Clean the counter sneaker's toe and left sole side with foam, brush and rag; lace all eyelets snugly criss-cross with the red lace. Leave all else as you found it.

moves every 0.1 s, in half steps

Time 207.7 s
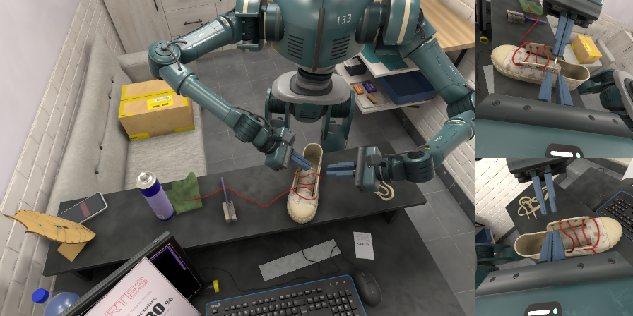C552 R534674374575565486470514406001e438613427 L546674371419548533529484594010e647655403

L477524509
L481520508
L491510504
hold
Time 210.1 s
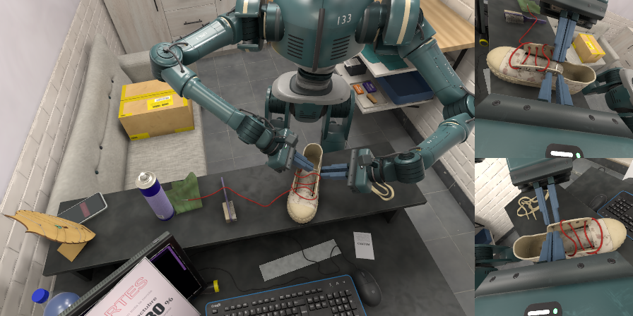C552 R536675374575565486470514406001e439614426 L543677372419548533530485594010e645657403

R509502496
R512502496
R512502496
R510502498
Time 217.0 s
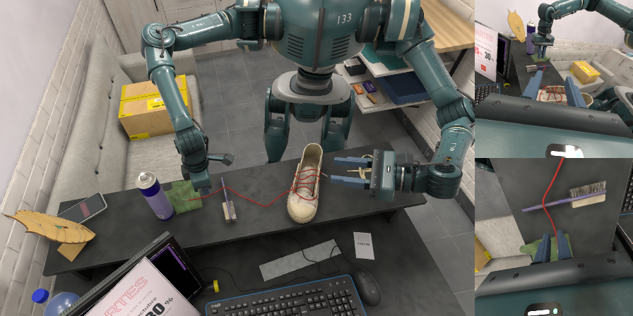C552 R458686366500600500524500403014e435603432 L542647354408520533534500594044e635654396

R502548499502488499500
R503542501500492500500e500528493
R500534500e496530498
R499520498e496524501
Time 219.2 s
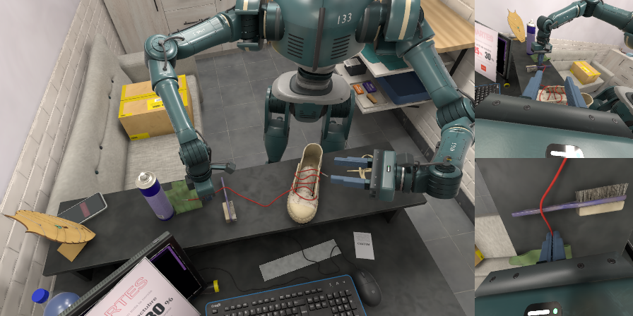C552 R458695365500600500529500404001e435611431 L542647354408520533534500594044e635654396

hold
R503478501
R507454503
R509430503500502500500
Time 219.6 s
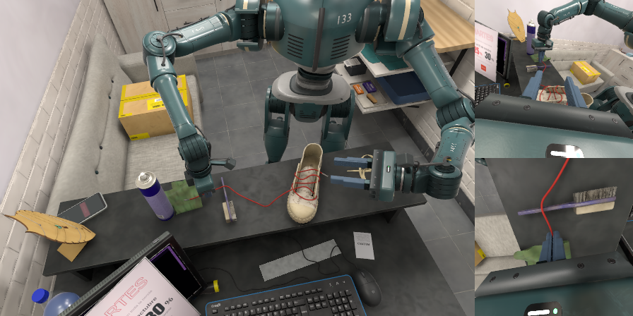C552 R459689366500600500529500404001e435608431 L542647354408520533534500594044e635654396

R512420504500506500500
R519424504500518500500
R525440505500532500500
R531460506500548500500e507474500
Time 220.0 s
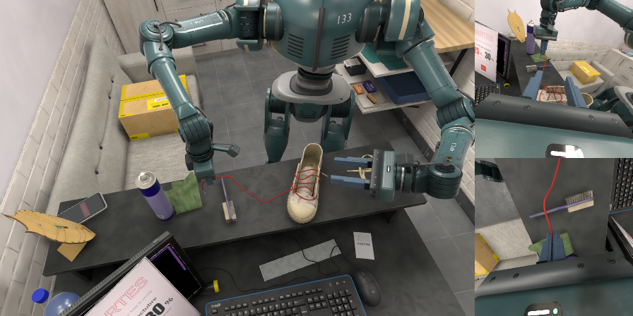C552 R464674367500600500511500401001e434602434 L542647354408520533534500594044e635654396

R535476508502558499500e509476499
R535486508502562499500e511480495
R533488509500562500500e509482496
R533488509500562500500e509482496
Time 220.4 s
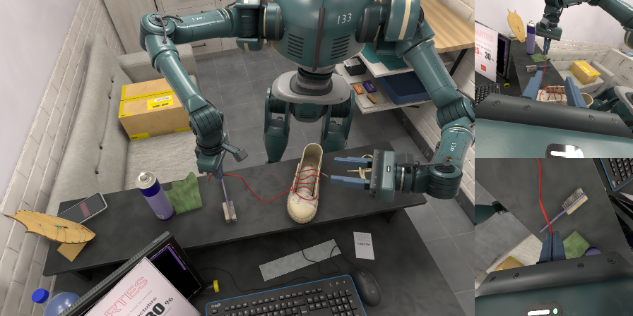C552 R470671368500600500472500404001e437597433 L542647354408520533534500594044e635654396

R533488509500560500500e509484496
R533490509500562500500e511484495
R536496509500562500500e513484494
R537500508500562500500e516484491
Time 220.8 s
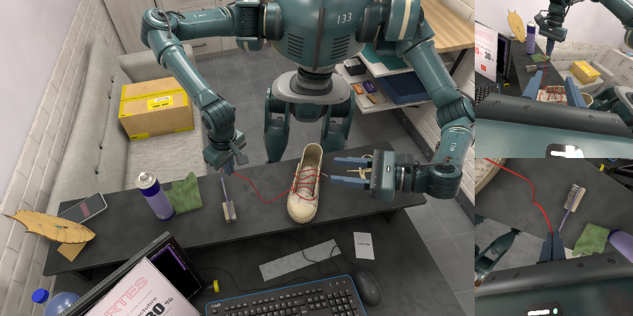C552 R479669371500600500428500431001e439593432 L542647354408520533534500594044e635654396

R537504508499562498500
R538506510501562497500
R538508510502562499500
R538510510501562502500
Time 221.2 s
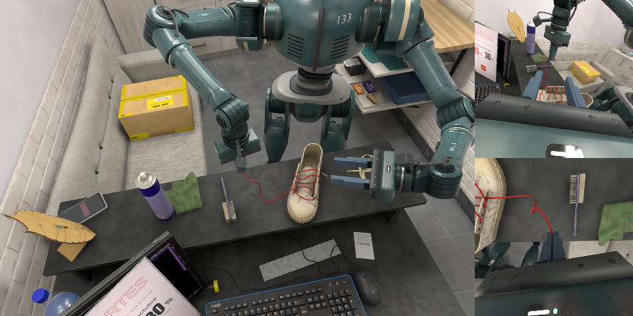C552 R487670373500600500405500470001e443591429 L542647354408520533534500594044e635654396

R537512508500560500500
R529524497500546500500
R519538482500530500500
R508550470500516500500e514538471
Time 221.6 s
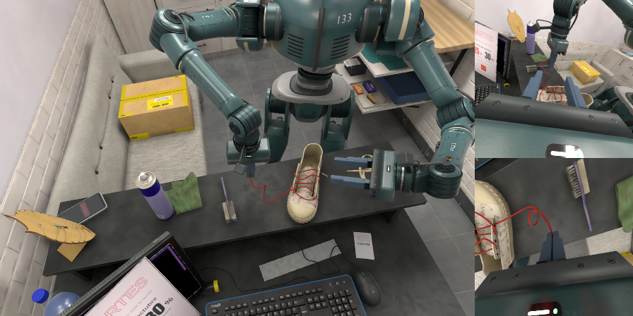C552 R492677371500600500400500500001e447592425 L542647354408520533534500594044e635654396

R502554464e512546472
R499556464
R500554466
R499546471
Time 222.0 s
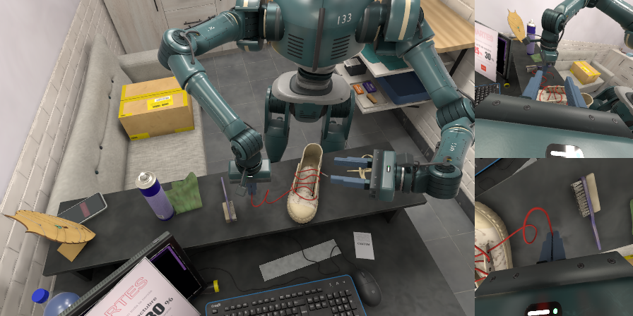C552 R492687364500600500400500501001e451601418 L542647354408520533534500594044e635654396

R500538476500500500513
R500520486
R499506496
hold
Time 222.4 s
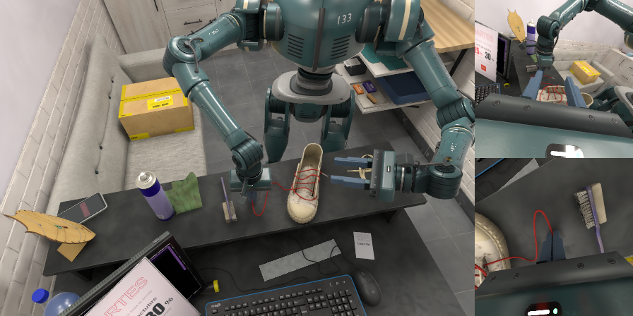C552 R492692361500600500400500501001e453605416 L542647354408520533534500594044e635654396

hold
hold
hold
hold
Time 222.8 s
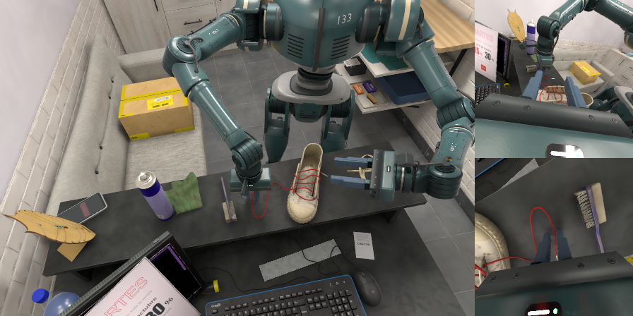C552 R492692361500600500400500501014e453605416 L542647354408520533534500594044e635654396

hold
hold
hold
hold
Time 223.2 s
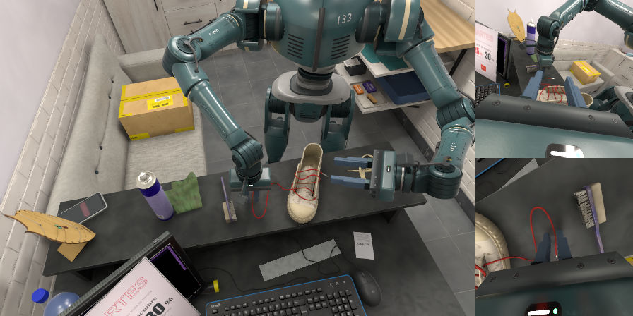C552 R492692361500600500400500501014e453605416 L542647354408520533534500594044e635654396

R500498500
R500480507
R500462517500500500497
R501454543
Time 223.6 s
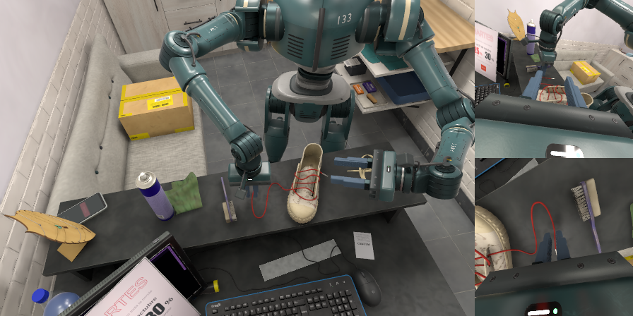C552 R492687363500600500400500501011e451602418 L542647354408520533534500594044e635654396

R502456567
R500462580
R499472579500500500500
R500480563e475474534
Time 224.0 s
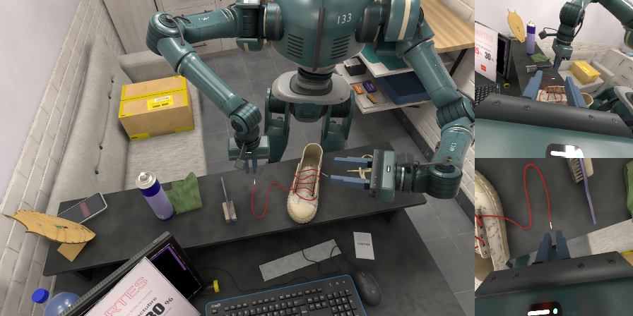C552 R492679380500600499400500501011e444595427 L542647354408520534534500594044e635654396

R501486543e484480523
R500494522
hold
hold
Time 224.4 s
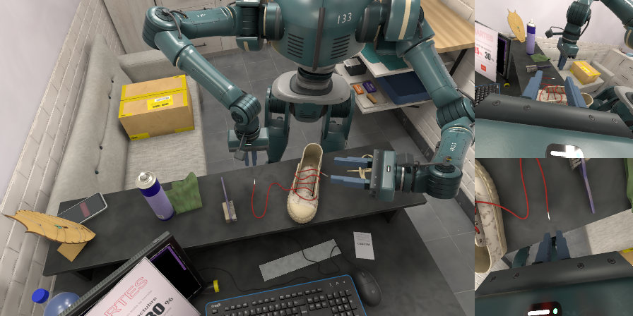C552 R492678384500600499400500501011e441592430 L542647354408520533534500594044e635654396

hold
hold
R504522492500506500500
R507544483500512500500e510532476
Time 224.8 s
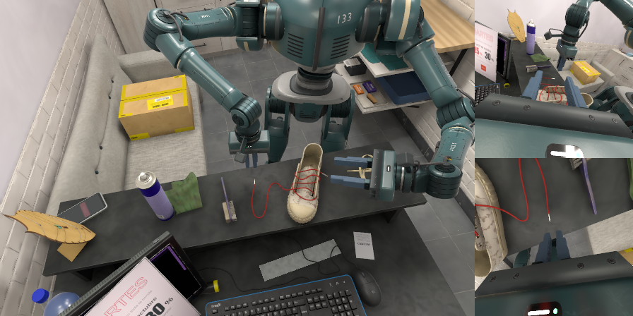C552 R493681383500600500400500504011e442593429 L542647354408520533534500594044e635654396

R510556479502514499500e508550473
R508556480502514499500
R504548488500510500500
R502536496
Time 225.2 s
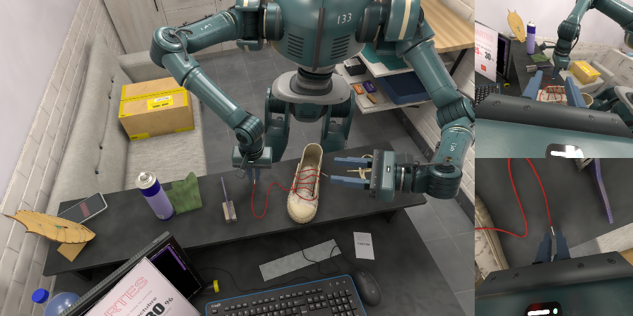C552 R494692379500600500401500512011e444602423 L542647354408520533534500594044e635654396

R502520499
R500508500
hold
hold
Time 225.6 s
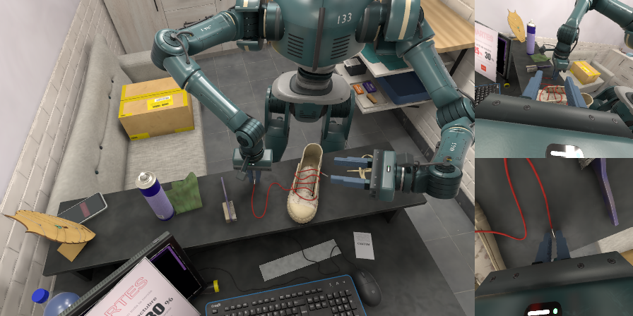C552 R494694379500600500401500512011e445603422 L542647354408520533534500594044e635654396

hold
hold
R500502500
hold
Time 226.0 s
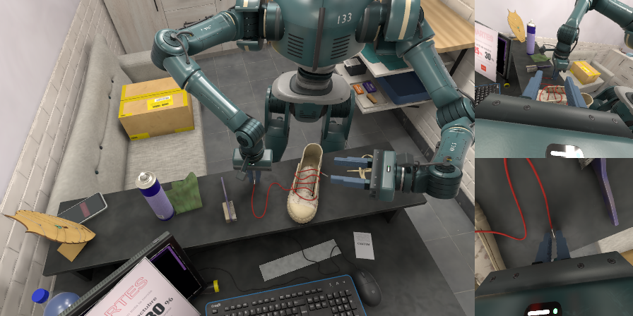C552 R494694379500600500401500512011e445603423 L542647354408520533534500594044e635654396

R500504500
R500504500
R500504500
R500504500
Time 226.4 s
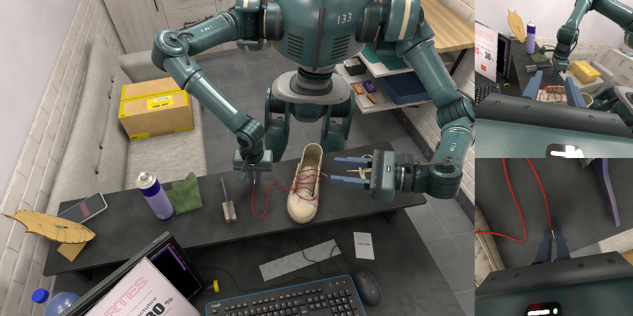C552 R494695379500600500401500512011e445604422 L542647354408520533534500594044e635654396

R500504500500500500489
hold
hold
hold
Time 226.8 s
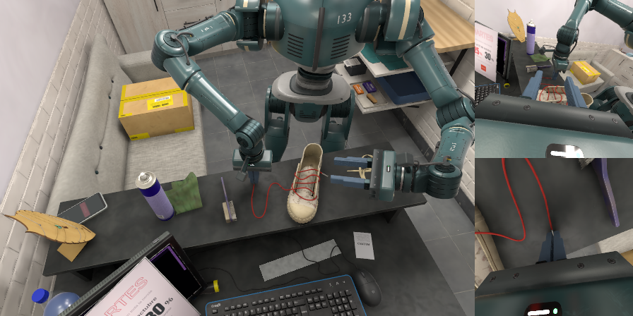C552 R494695379500600500401500512002e445604422 L542647354408520533534500594044e635654396

hold
hold
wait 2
R500480500
R500454500500498500500
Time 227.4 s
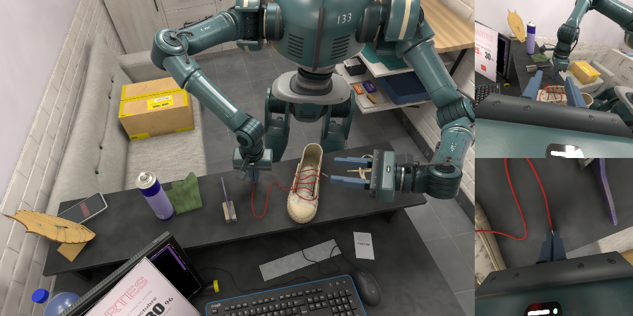C552 R494694379500600500401500512002e445603423 L542647354408520533534500594044e635654396

R497428499496492508500
R496418501493486515500
R493420497489482520500
R492432496489478522500
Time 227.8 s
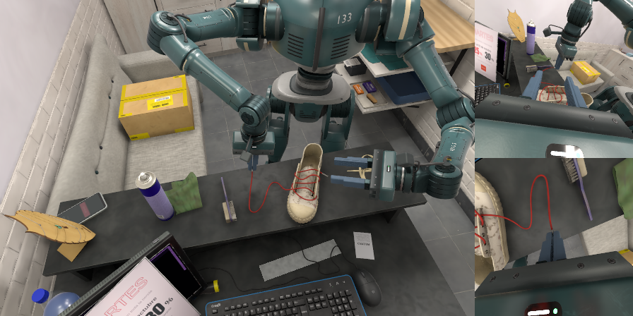C552 R493676379489599493401490501002e445593426 L542647354408520533534500594044e635654396

R492438496490476524500
R492438496488476525500e521450510
R492436496488476525500e521448512
R493436497488476525500
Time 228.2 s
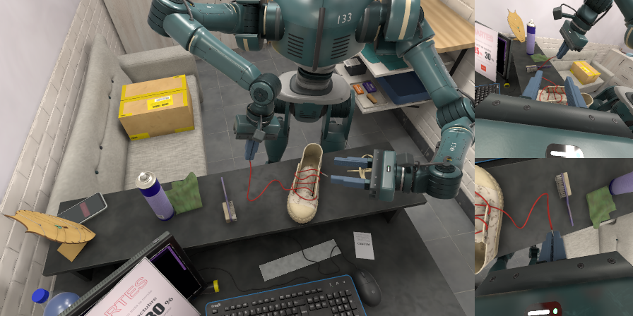C552 R492664378475595483405473487002e449583428 L542647354408520533534500594044e635654396

R493436497487476524500
R492436496487476524500
R494438495488476525500
R497444495488476525500
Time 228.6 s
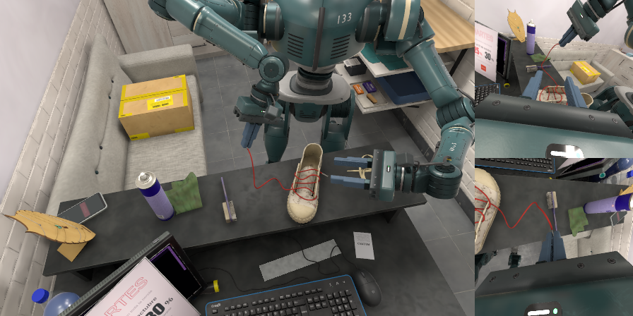C552 R490648377461586467417452472002e451575432 L542647354408520533534500594044e635653396

R503454493488476525500
R506466491487476524500
R512480489487476524500e530478501
R518492487488476525500
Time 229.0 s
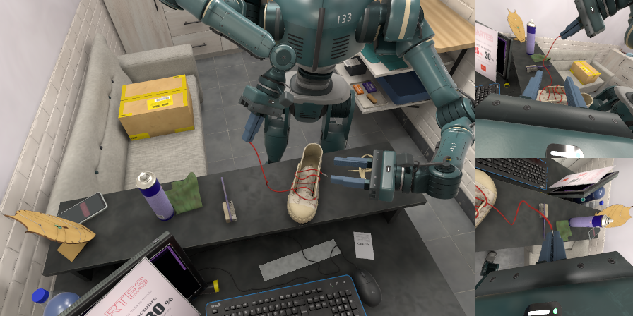C552 R491642376455576454431437465002e456569434 L542647354408520533534500594044e635654396

R524504486488476525500
R529512485487476524500
R530522484489476522500
R530526484489476522500 L498502501
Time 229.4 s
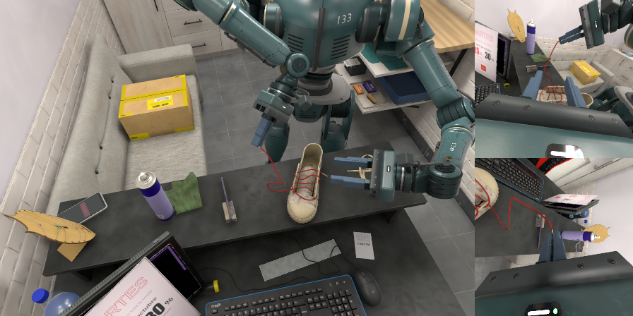C552 R498645372451561437453421460002e466568428 L542647354408520533534500594044e635654396

R533528484488476525500 L483504507
R536528485488476525500 L463508513
R536528485487474524500 L445512519
R535528483487474524500 L434514521
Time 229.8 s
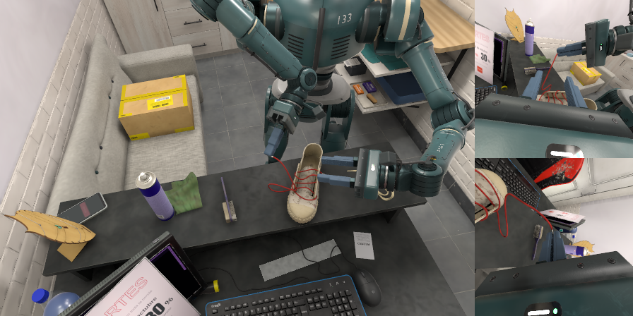C552 R505651368454545423477411461002e478571421 L533649357408520534534500594044e632655395

R535528483487476524500e566520472 L435514523
R537526484487476524500 L442512521
R535524488489478522500 L454510515
R529520489491482518500 L465508512
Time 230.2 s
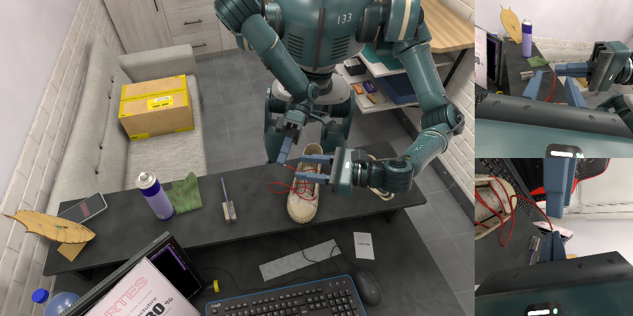C552 R512656365461532414497406466002e491576415 L522651361408520534534500594044e626657394

R517512493495488511500 L480504506
hold
hold
hold
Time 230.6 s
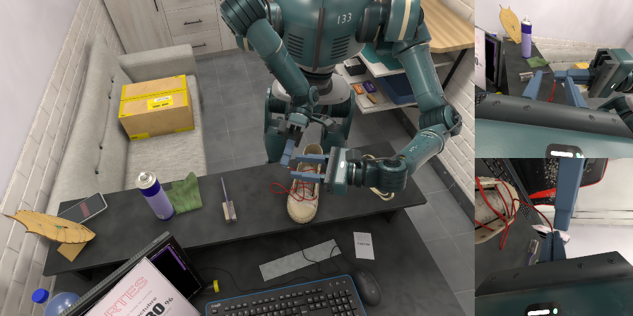C552 R514657364464528411503405468002e495578414 L520652362408520533534500594044e624658394

hold
hold
hold
L498508504498498490500
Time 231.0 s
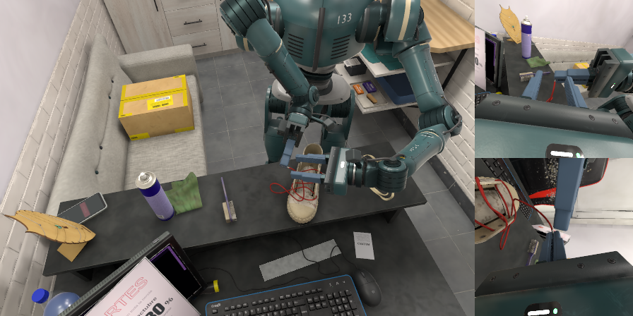C552 R514657364464528411503405468002e495578414 L520652362408521533534500594044e624658394

L494516509494496480500
L492520510493496476500
L494522509494498477500
L499520506
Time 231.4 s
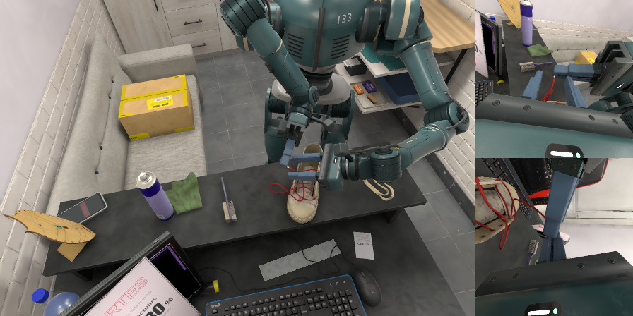C552 R514657364464528411503405468002e495578414 L518656364412537530532500595044e626654392

L501518502499500496500
L503512501499500498500
hold
hold
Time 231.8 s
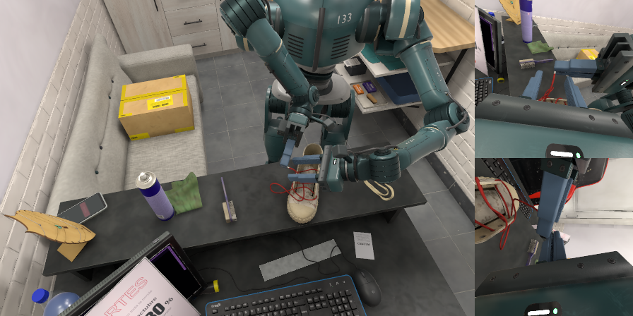C552 R514657364464528411503405468002e495578414 L519658364412538530532500595044e626654392

L500500500500500500460
L500500500500500500460
L500500500500500500460
L500500500500500500466
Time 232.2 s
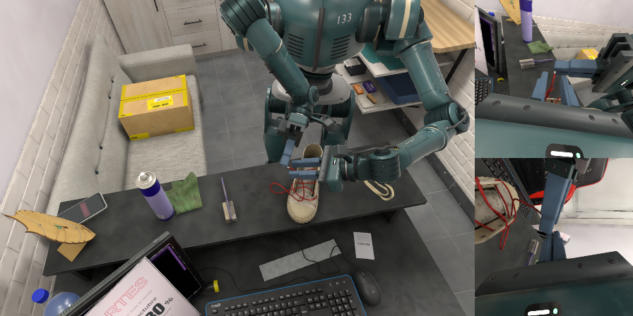C552 R514657364464529411503405468002e495578414 L519658364412538529532500595025e626654392

hold
hold
hold
hold
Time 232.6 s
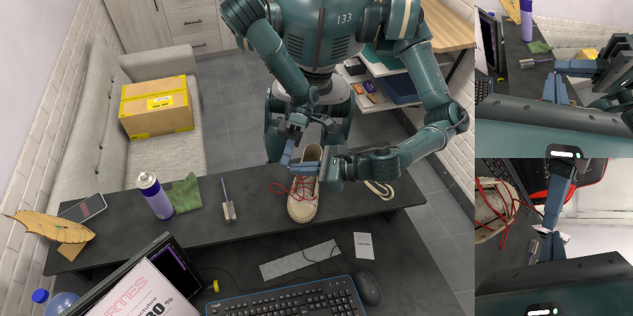C552 R514657364464529411503405468002e495578414 L519658364412538529532500595001e626654392

hold
hold
R500500500500500500512
hold
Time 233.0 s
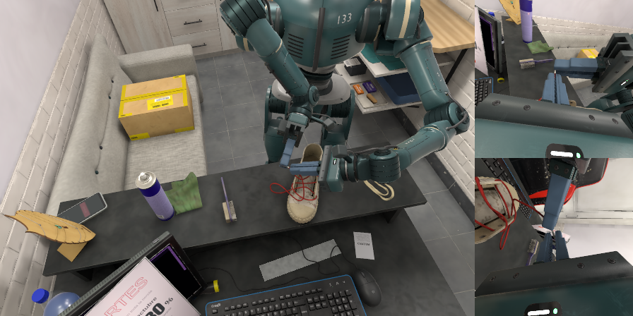C552 R514657364464529411503405468008e495578414 L519658364412538529532500595001e626654392

hold
hold
hold
hold
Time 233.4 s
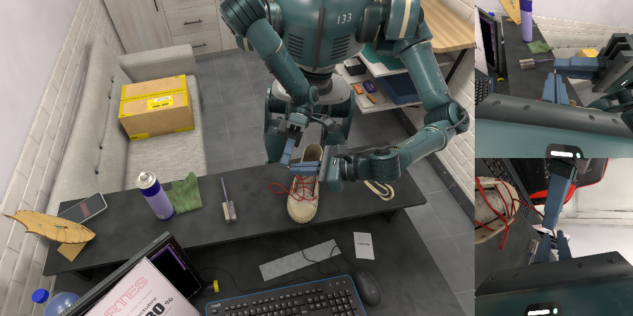C552 R514657364464528411503405468014e495578414 L519658364412538529532500595001e626654392

hold
hold
R490500502502500499496
R472500509502500496500
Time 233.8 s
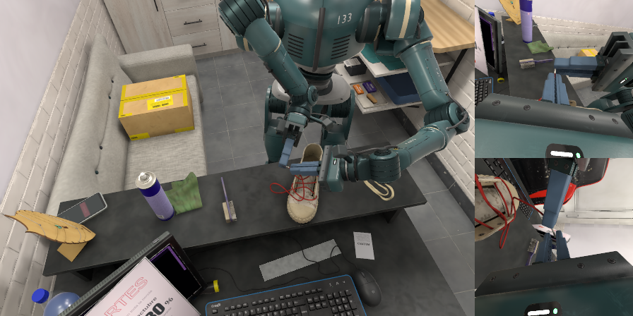C552 R513657365464529411502405468010e494578414 L519658364412538530532500595001e626654392

R474504508510494486500 L511500495503500501500
R498512501520488469500 L531504486506498501500
R518518495530484455500 L558510472509498503500
R529522492533482450500e373516524 L580514461512498504500
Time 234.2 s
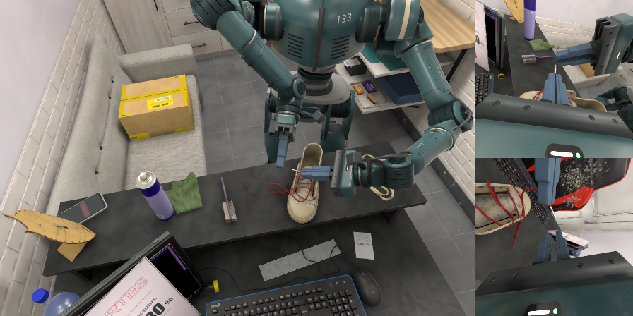C552 R512660365478547414486412455010e479575418 L525659361412536530531496595001e630655394

R531522496536480446500e352552525 L591514456515498504500
R531520496536478446500e360572529 L592516458515498504500
R530518494536478446500e383574535 L579536467512498504500
R531516496536478446500e413562533 L552566484508498502500
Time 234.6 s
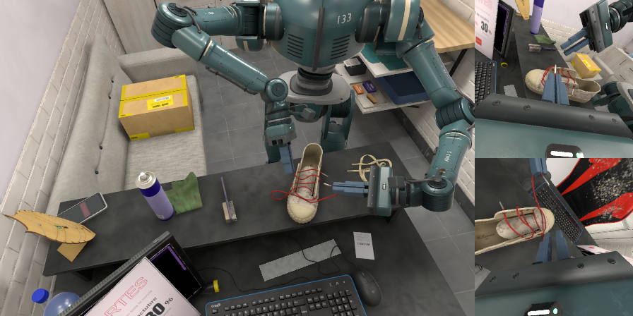C552 R520665364519571432463441428010e450588424 L546666351410530532529487595001e636655397

R529512497533480450500 L525574497
R526510499528484456500 L508556504
R523510501526484460500 L501538504
R520506501522486465500e506490501 L499522503
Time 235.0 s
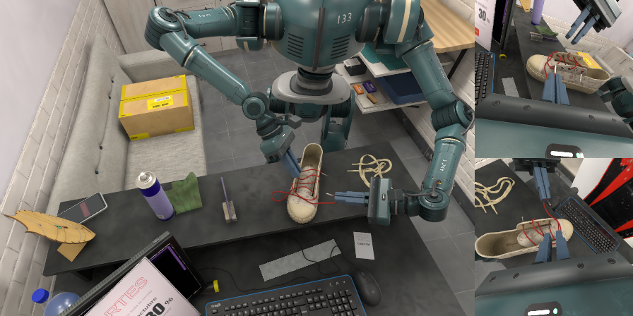C552 R525667364550572452459471414010e444591428 L547677352410529532529486595001e635659399

R517502496517490471500e492520498 L501510502
R514502495515492475500e471564501 L502502499500500500500
R513504498515492475500e462590505
R514506500518490473500e467604506
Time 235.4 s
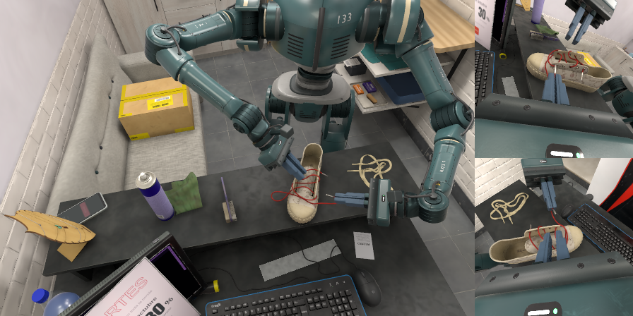C552 R528668363566566464460490409010e439602428 L548678351410529532529486595001e635660399

R519508499524486464500e478622503
R523512498528484459500 L499500503
R523532494520488469500 L502508513
R526550492509494484500 L507516524
